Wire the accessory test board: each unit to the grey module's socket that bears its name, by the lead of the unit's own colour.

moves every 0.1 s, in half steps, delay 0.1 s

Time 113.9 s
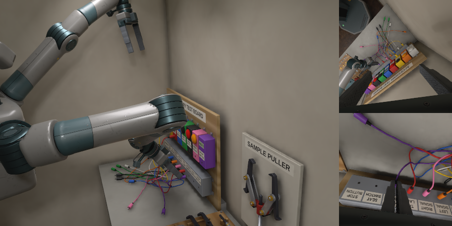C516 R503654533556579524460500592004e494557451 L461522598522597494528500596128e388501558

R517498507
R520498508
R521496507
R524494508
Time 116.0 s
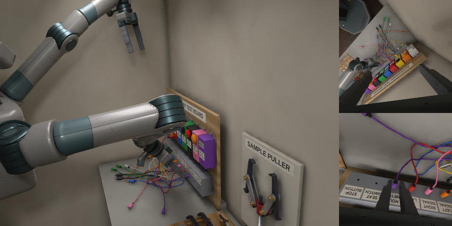C516 R506654534556579524460500592019e494556450 L461522598522597494528500596128e388501558

R455456491501494497500
R435444495501480497506
R411436504501462497500
R394440520501446497503
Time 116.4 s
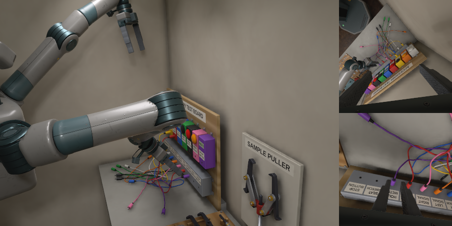C516 R499647533555578528454500589026e494551447 L461522598522597493528500596128e388501558

R378458534503436496500e498488483
R379484545504430496503e504520487
R388510554504428496500e511546490
R404530554504428496500e513564487
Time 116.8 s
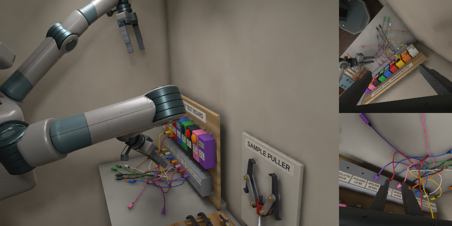C516 R482641538545577545429500571032e493550445 L461522598522597494528500596128e388501558

R419542554505428497500e514580475
R430546548506428499500e513586462
R438542542506426499500e509572460
R444538537506426499500e505554466
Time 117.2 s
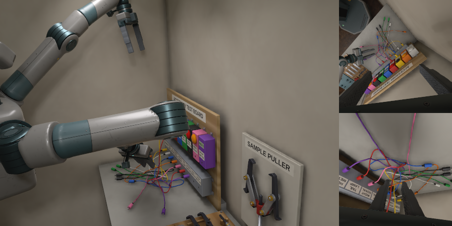C516 R466648547521575563405500531032e496564440 L461522598522597494528500596128e388501558

R448534535506426499500e501512493
R452534533505426502500e496464529
R452534533504426503500 Le504508512
R456530529503430501500
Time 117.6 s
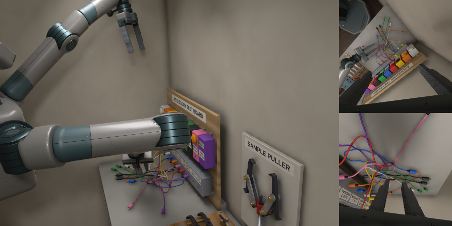C516 R458654553492573568401500488032e496562443 L462522598522597494528500596128e388500558

R462526526503436501500
R467520523503442501500
R468520521503446501500e461444620
R467524519500450500500e472488597
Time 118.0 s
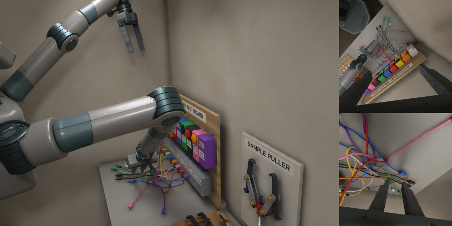C516 R452659557469571563410500456032e492551457 L461522598522597494528500596128e388501558

R467530514498454501500
R471532510498462501500
R478528509500474500500
R483518506500486500500
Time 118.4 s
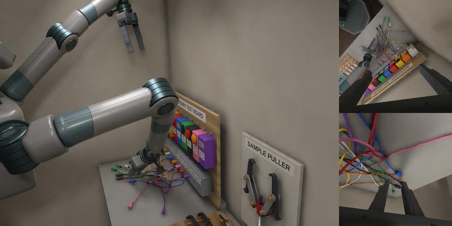C516 R447664560452571551427499432032e487550473 L461522598522597494528500596128e388501558

hold
hold
hold
hold
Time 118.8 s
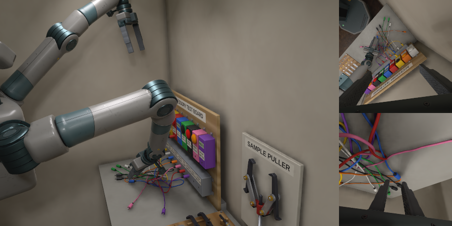C516 R446666561450571549430499429032e487551474 L461522598522597494528500596128e388500558

R498500501
R496506504
R492516506502500499500
R489524510
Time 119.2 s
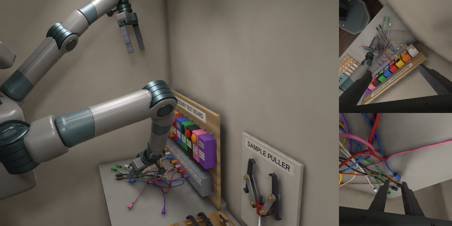C516 R445667562450571550429500429032e487553475 L461522598522597494528500596128e388501558

R489528510e498530519
R490528507e495524522
R493524504e497524517
R495516503
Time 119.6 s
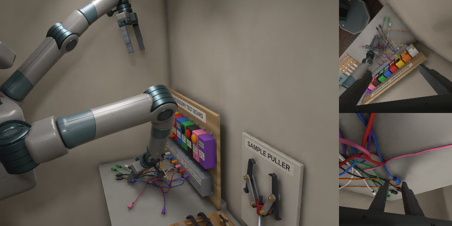C516 R444671563450571550430500429032e487556477 L461522598522597493528500596128e388501558

hold
hold
hold
R497498499500500500467
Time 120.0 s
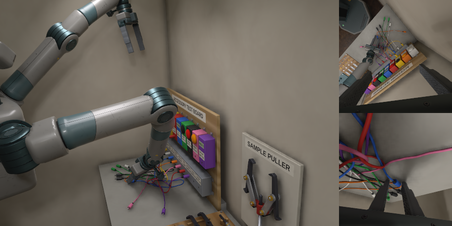C516 R444673563450571550429500429032e487558478 L461522598522597494528500596128e388500558

hold
hold
hold
hold
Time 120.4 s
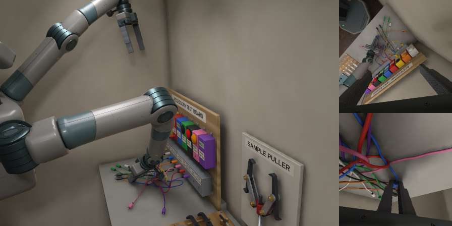C516 R444673563450571550429500429012e487558478 L461522598522597494528500596128e388501558

hold
R501484497
R505466493499502498500
R518436487499506498500e499448476
R530410483499514498500e500426455
R547390481500532500500
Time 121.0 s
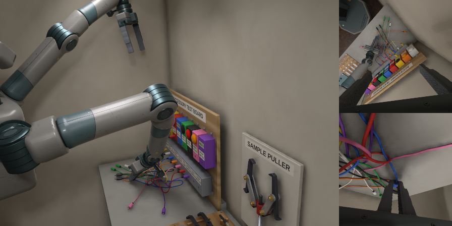C516 R446667562451571551428500431012e487550473 L461522598522597493528500596128e388501558

R559382484503550501500
R563386487504564503500
R563398491506572504500e520482378
R557414494506574504500e531538370
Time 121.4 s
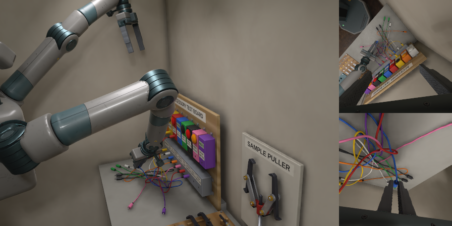C516 R454650560465570561414501449012e488540461 L461522598522597493528500596128e388501558

R554430491504574503500e538584374
R552440488503574501500e532602403
R553444489504576500500e522586445
R553444494505578497500
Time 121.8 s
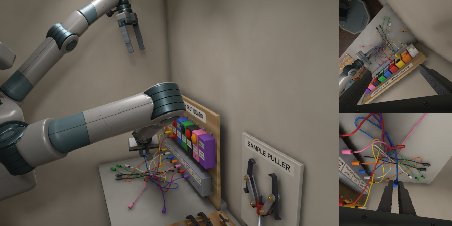C516 R465636558496568573400500495012e494552438 L462522598522597494528500596128e388501558

R549448496507578496500
R546454497507578496500
R543460496507578496500
R541464497506576495500
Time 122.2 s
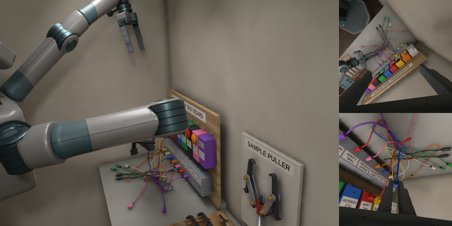C516 R473628558529566569408500539012e495557444 L461522598522597494528500596128e388501558

R540468496506576495500e482484612
R545470496505576493500e473474621
R550474497504578494500e471476617
R564480502502574495500e471490604
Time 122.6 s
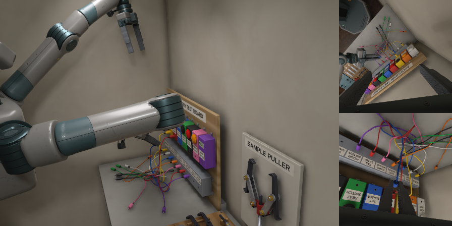C516 R480624557555563555429500571012e493556457 L462522598522597493528500596128e388501558

R572488506502568495500e473502589
R569496508500552496500
R555502508501532497500
R531502505
